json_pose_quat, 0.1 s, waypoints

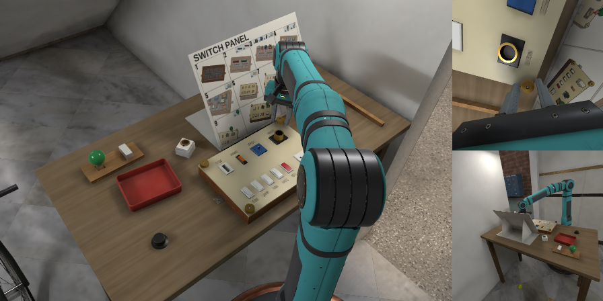R 413 -444 895, 0 0 -100, 96 30 0, 34. Base. Camera -13 387 1710, 42 -55 -72, -78 -62 2
{"arm": {"position": [0.413, -0.444, 0.895], "rotation": [0.000, 0.593, 0.805, 0.000], "gripper": 0.034}, "base": [0.000, 0.000, 0.000]}

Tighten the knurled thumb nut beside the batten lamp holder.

{"arm": {"position": [0.414, -0.444, 0.895], "rotation": [0.001, 0.443, 0.896, 0.001]}, "base": [0.000, -0.001, 0.001]}
